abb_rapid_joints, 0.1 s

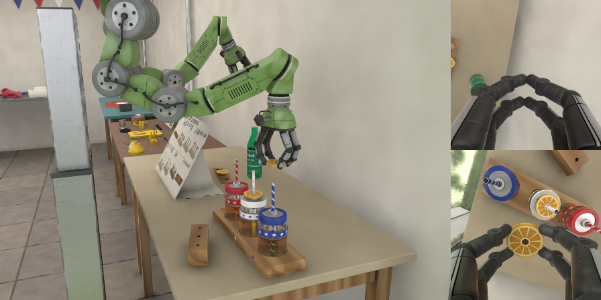R joints 28 -22 76 61 111 158 -35, 417 -378 244, -2 1 -100, -47 88 2, 35, tips 19 -26 146, 18 25 146, -18 25 146, -18 -26 146. L joints 11 2 63 74 125 139 -51, 602 308 416, 51 13 -85, 83 21 52, 0, tips 18 7 146, 18 -6 146, -18 -9 146, -18 4 146. Torso joints 840. Base. Camera -41 -1301 543, 31 92 -25, 95 -32 -1
T_ROB_R: MoveAbsJ [28.4,-21.8,75.5,61.4,111.4,157.8,-34.9], vmax, fine, tool0;
T_ROB_R: g_MoveTo 35.2;
T_ROB_R: Set_thumb [19.2,-26.2,146.0];
T_ROB_R: Set_index [18.4,25.0,145.9];
T_ROB_R: Set_middle [-18.4,24.5,145.8];
T_ROB_R: Set_ring [-18.4,-26.0,146.1];
T_ROB_L: MoveAbsJ [11.3,2.4,63.1,74.3,125.4,138.6,-51.1], vmax, fine, tool0;
T_ROB_L: g_MoveTo 0.0;
T_ROB_L: Set_thumb [18.2,7.2,146.1];
T_ROB_L: Set_index [18.4,-5.8,146.2];
T_ROB_L: Set_middle [-18.4,-8.6,146.1];
T_ROB_L: Set_ring [-18.4,4.4,145.7];
Set_torso [839.5];
Set_base [0.0,0.0,0.0];

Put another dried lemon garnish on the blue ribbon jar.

T_ROB_R: MoveAbsJ [35.2,-18.4,74.1,59.7,112.3,156.7,-36.2], vmax, fine, tool0;
T_ROB_R: g_MoveTo 20.3;
T_ROB_R: Set_thumb [18.8,-13.5,142.3];
T_ROB_R: Set_index [18.4,6.4,139.8];
T_ROB_R: Set_middle [-18.4,6.1,139.8];
T_ROB_R: Set_ring [-18.4,-5.9,139.6];
T_ROB_L: MoveAbsJ [11.2,2.4,63.1,74.3,125.4,138.6,-51.1], vmax, fine, tool0;
T_ROB_L: Set_thumb [18.2,4.9,145.1];
T_ROB_L: Set_index [18.4,-2.6,144.1];
T_ROB_L: Set_middle [-18.4,-5.2,145.0];
T_ROB_L: Set_ring [-18.4,1.6,144.1];
